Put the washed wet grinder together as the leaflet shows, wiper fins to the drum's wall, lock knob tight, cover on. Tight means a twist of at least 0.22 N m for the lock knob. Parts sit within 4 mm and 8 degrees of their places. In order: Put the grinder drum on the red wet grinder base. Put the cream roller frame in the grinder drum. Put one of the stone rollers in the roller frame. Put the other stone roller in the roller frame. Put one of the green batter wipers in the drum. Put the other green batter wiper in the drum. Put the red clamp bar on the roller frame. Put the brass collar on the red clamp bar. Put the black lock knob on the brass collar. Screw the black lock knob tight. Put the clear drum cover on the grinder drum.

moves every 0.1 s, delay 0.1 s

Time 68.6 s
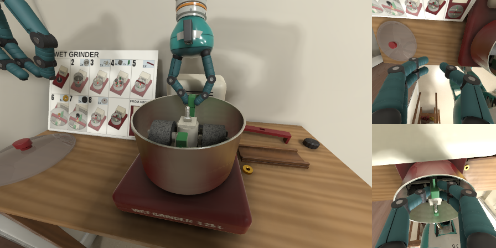C532 R504525319502597474598493482010t500488644i512514646m488515646e566467295 L435508306500600500599500483022t500520646i512481647m488481646e378455259 E498532

R500509500
R500506500
R500502500
Ri500472485m500474487
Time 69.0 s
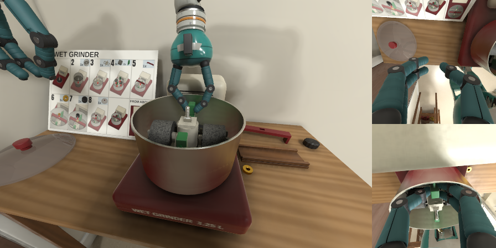C532 R503529319502597474598493482010t500488644i512514646m488515646e565470295 L435508306500600500599500483022t500520646i512481647m488481646e378455259 E498532

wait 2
Rt500515493i500485494m500486495
R500499500t500501500i500500501m500499500
Rt500499500i500501500m500501500
R500497500t500498500i500503500m500503500
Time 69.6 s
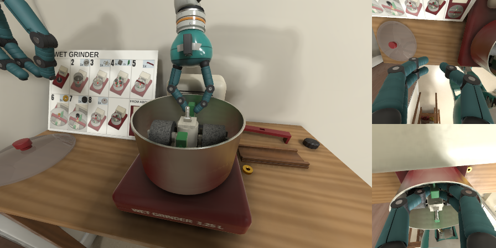C532 R503529319502597474598493482012t500486645i512515647m488515647e565470295 L435508306500600500599500483022t500520646i512481647m488481646e378455259 E498532

R500486500t500497499i500503499m500503499
R500472501t500494500i500506500m500506500
R501460501500501500500t500493500i500505500
R504455502500504499500m500503501
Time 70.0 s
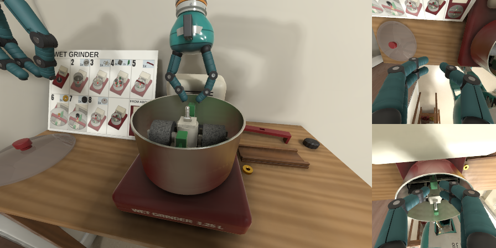C532 R503521319502597475598494482022t500481645i512519647m488520646e566466295 L435508306500600500599500483022t500520646i512481647m488481646e378455259 E498532

R516461507502514497500m500501500
R530471512504526494500t500495501i500504500m500504500
R540486516505534492500t500492501i500508500m500507500
R544497518506538492500
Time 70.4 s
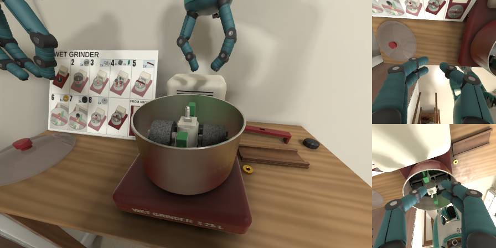C532 R513505323501598479589489455031t500476645i512523647m488523646e571457294 L435509306500600500599500483022t500520646i512481647m488481646e378455259 E498532

R545506518506540493500t500496500
R544509518506540494500
R544512517506540495500
R544514517506540496500
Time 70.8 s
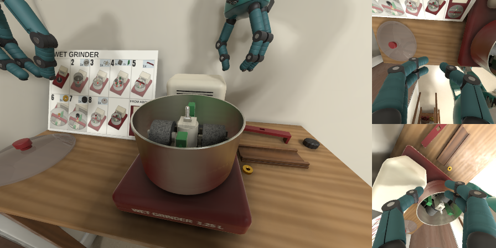C532 R532508331501599487546488412042t500470646i512529647m488529647e586455290 L435508306500600500599500483022t500520646i512481647m488481646e378455259 E498532

R544518518506540496500
R543523517506538497500
R537529514506533498500
R529534511504526499500
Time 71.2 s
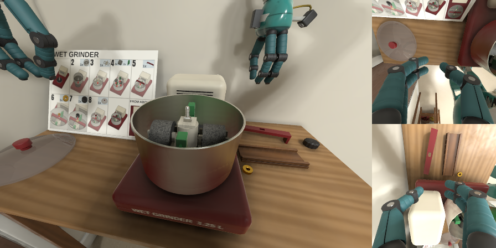C532 R551517338500600496489496401042t500470646i512529647m488529647e598457285 L435508306500600500599500483022t500520646i512481647m488481646e378455259 E498532

R518539507502516500500e507513497
R509542504502509500500
R503544501
R501544500
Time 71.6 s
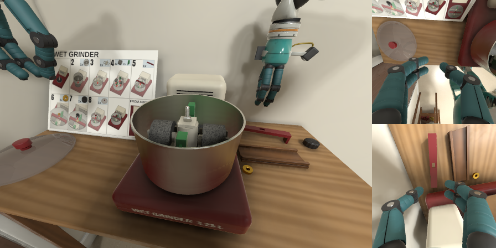C532 R558534341501600499467500406042t500470646i512529647m488529647e602463283 L435508306500600500599500483022t500520646i512481647m488481646e378455259 E498532

R500538499
R499528499
R500515500
R500505500
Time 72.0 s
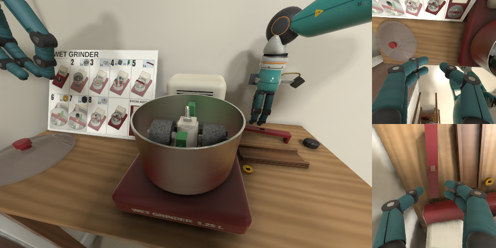C532 R558549341501600500467500406042t500470646i512529647m488529647e600472283 L435508306500600500599500483022t500520646i512481647m488481646e378455259 E498532

hold
hold
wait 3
R500510501
R500520501t500504500i500495500m500496500
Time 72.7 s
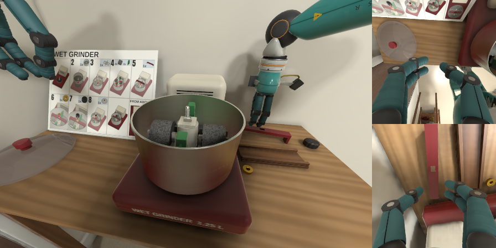C532 R558549341501600500467500406042t500470646i512529647m488529647e600472283 L435508306500600500599500483022t500520646i512481647m488481646e378455259 E498532

R500523500500501500500t500512500i500487500m500488500
R500518501t500512500i500487500m500488500
R500511500t500512500i500487500m500488500
R500504500t500505499i500495499m500496499
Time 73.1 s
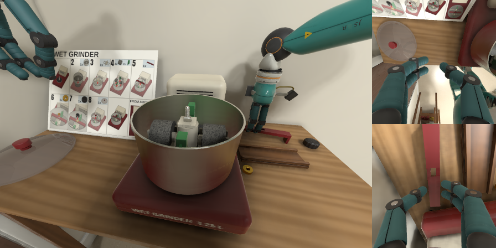C532 R558559341501600500466500406022t500480646i512519647m488519647e598477284 L435508306500600500599500483022t500520646i512481647m488481646e378455259 E498532

Rt500516492i500487494m500488495
Rt500528485i500478489m500479490
Rt500532481i500475487m500476488
Rt500532482i500474488m500475489
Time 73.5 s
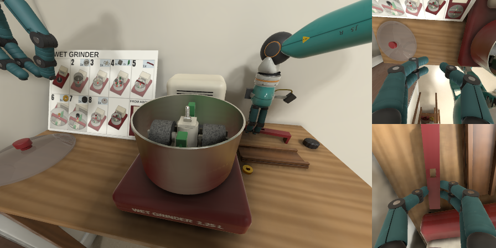C532 R558559341501600500466500406018t500482645i512517646m488517646e598477284 L435508306500600500599500483022t500520646i512481647m488481646e378455259 E498532

R500497500
R500486501
R500472501m500475488
R500462500
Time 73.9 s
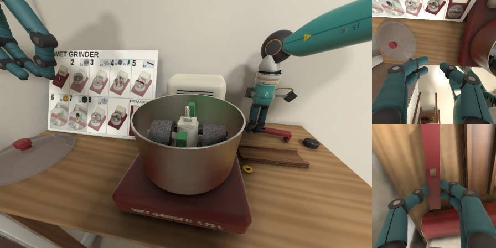C532 R558557341501600500466500406018t500483645i512517646m488517646e599476284 L435508306500600500599500483022t500520646i512481647m488481646e378455259 E498532

R500458500
R500456501
R500456501499500500500
R500457500
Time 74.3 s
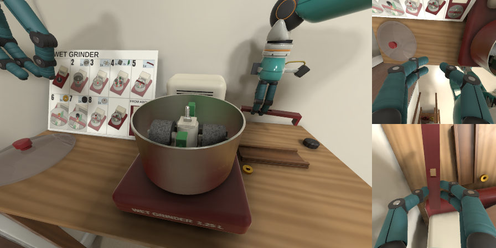C532 R558539341500600500466500406018t500483645i512517646m488517646e602467283 L435508306500600500599500483022t500520646i512481647m488481646e378455259 E498532

R500456500
R496456498
R491458496500499500500
R484462491
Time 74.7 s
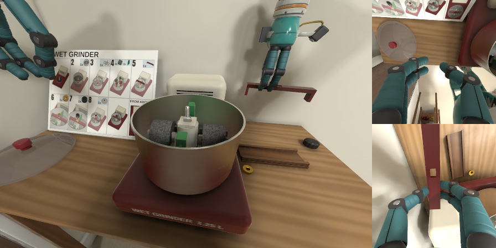C532 R557520341500600500466500406018t500483645i512517646m488517646e602458282 L435508306500600500599500483022t500520646i512481647m488481646e378455259 E498532

R477466487500498500500
R467474481500497500500e489484504
R458483477499497500500e485487506
R454493474499497500500
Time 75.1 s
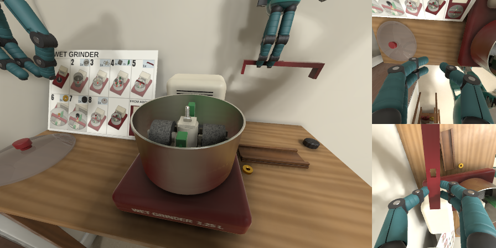C532 R545504334500600500470500405018t500483645i512517646m488517646e598450283 L435508306500600500599500483022t500520646i512481647m488481646e378455259 E498532

R453500473500496500500
R454503473500496500500
R454505473500496500500
R453506473500496500500
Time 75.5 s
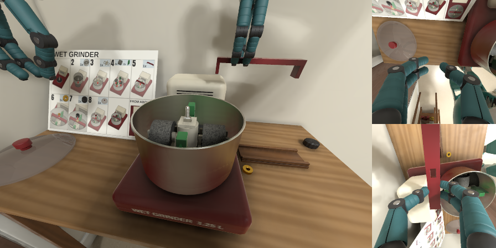C532 R527504324501600500475500403018t500483645i512517646m488517646e591449287 L435508306500600500599500483022t500520646i512481647m488481646e378455259 E498532

R453506473499497500500
R455508474499497500500
R457510475500496501500
R463512479500497501500
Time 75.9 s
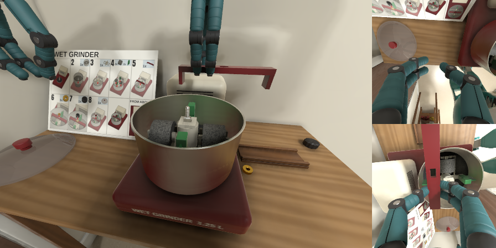C532 R504508311501600500480500402018t500483645i512517646m488517646e574451292 L435508306500600500599500483022t500520646i512481647m488481646e378455259 E498532

R471514483500498500500
R482518489
R491520494500499500500
R497513497
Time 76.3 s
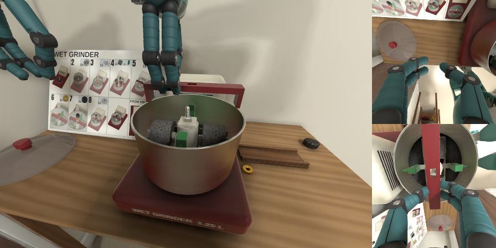C532 R494515305502600500483501401018t500483645i512517646m488517646e566455294 L435508306500600500599500483022t500520646i512481647m488481646e378455259 E498532

R499504500
R500500500500500501500
R500500500
hold
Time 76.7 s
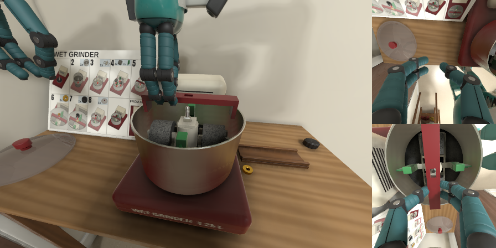C532 R493517304501600500484500401018t500483645i512517646m488517646e566455294 L435508306500600500599500483022t500520646i512481647m488481646e378455259 E498532

hold
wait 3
R500502501499500499500
R499504501
R499510500499500499500
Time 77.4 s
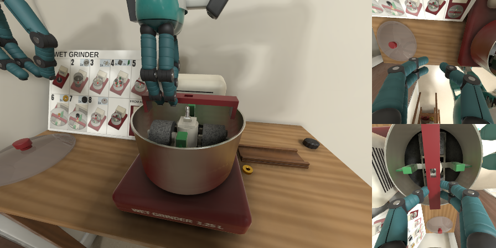C532 R493518305501600499484500401018t500483645i512517646m488517646e566455294 L435508306500600500599500483022t500520646i512481647m488481646e378455259 E498532

R500516500
R500518500
R500515500
R500513500
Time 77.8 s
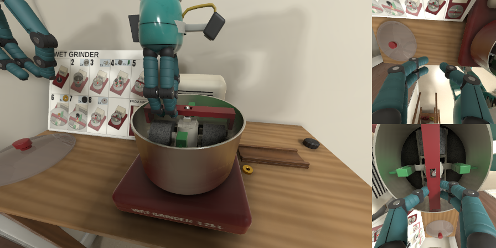C532 R493525305502600499484499401018t500483645i512517646m488517646e565460295 L435508306500600500599500483022t500520646i512481647m488481646e378455259 E498532

R500510499
R500506499500499500500
R500502500
hold
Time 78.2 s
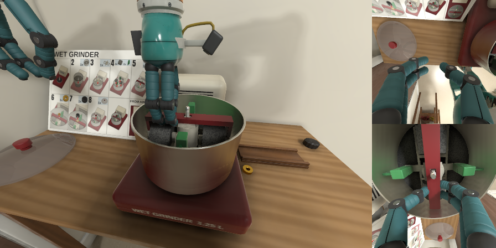C532 R493528305502600499484499401018t500483645i512517646m488517646e565461295 L435508306500600500599500483022t500520646i512481647m488481646e378455259 E498532

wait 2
Rt500517493i500486495m500486495
R500499500t500499500i500499500m500499500
Rt500499500i500501500m500501500
R500497500t500498500i500503500m500503500
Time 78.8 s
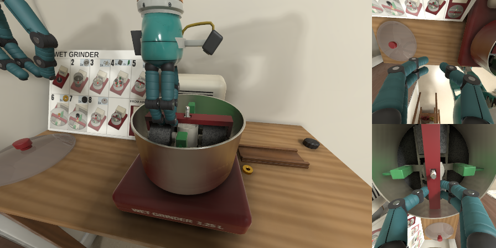C532 R493527305502600499484499401021t500481645i512518647m488518646e565461295 L435508306500600500599500483022t500520646i512481647m488481646e378455259 E498532

R500486501t500498500i500504500m500504500
R502474501t500494500i500506500m500506500
R512466500500496501500e514478497
R524465499499492502500t500499500i500501500m500501500
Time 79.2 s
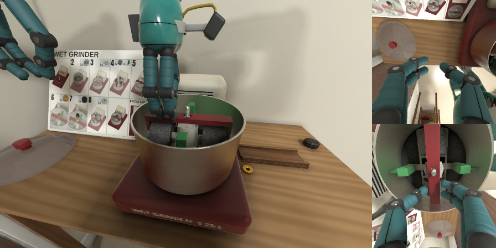C532 R493521305502600499484499401027t500478645i512522647m488522647e565458294 L435508306500600500599500483022t500520646i512481647m488481646e378455259 E498532

R538475499499487503500i500498500
R549488499499483504500m500498500
R555497499499481505500i500499500
R555499499499480505500
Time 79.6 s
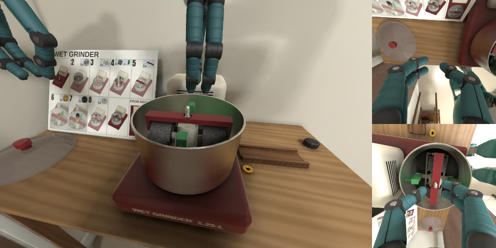C532 R508511304497600498503498400030t500477645i512523647m488523647e583452291 L435508306500600500599500483022t500520646i512481647m488481646e378455259 E498532

R554501499499480505500
R552506499499482504500
R542520499500485503500
R530533499500489503500
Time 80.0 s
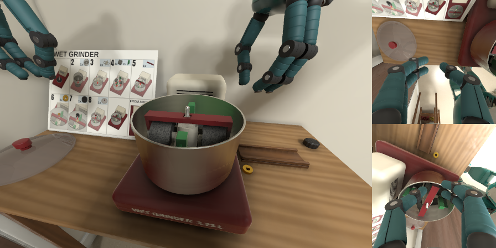C532 R532511303491599495532498405029t500477645i512523647m488522647e606455279 L435508306500600500599500483022t500520646i512481647m488481646e378455259 E498532

R518540500500494502500
R508543500500497500500e505516497
R503544499
R501544500
